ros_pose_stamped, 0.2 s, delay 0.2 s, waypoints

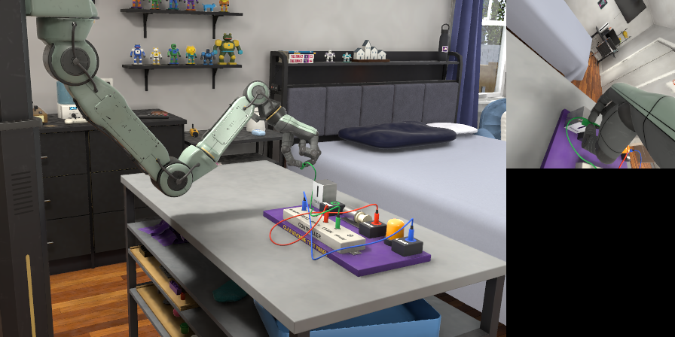R 662 -281 136, -9 -29 -95, 84 -54 9, 0, tips 22 43 129, 25 66 131, 8 54 76, -14 51 68. Base. Camera -614 -1278 536, 70 67 -24, 69 -72 2
pose: {position: {x: 0.6616, y: -0.2814, z: 0.1364}, orientation: {x: 0.871, y: 0.467, z: -0.108, w: 0.108}}
gripper: {position: 0.0000}
thumb: {thumb_x: 0.0222, thumb_y: 0.0429, thumb_z: 0.1286}
index: {index_x: 0.0252, index_y: 0.0664, index_z: 0.1307}
middle: {middle_x: 0.0083, middle_y: 0.0537, middle_z: 0.0756}
ring: {ring_x: -0.0135, ring_y: 0.0515, ring_z: 0.0675}
base: {forward: 0.0000, left: 0.0000, turn_left: 0.000}

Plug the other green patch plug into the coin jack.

pose: {position: {x: 0.6456, y: -0.3261, z: 0.1523}, orientation: {x: 0.847, y: 0.478, z: -0.179, w: 0.148}}
thumb: {thumb_x: 0.0252, thumb_y: 0.0559, thumb_z: 0.1216}
index: {index_x: 0.0272, index_y: 0.0534, index_z: 0.1237}
middle: {middle_x: 0.0083, middle_y: 0.0529, middle_z: 0.0762}
ring: {ring_x: -0.0135, ring_y: 0.0506, ring_z: 0.0674}
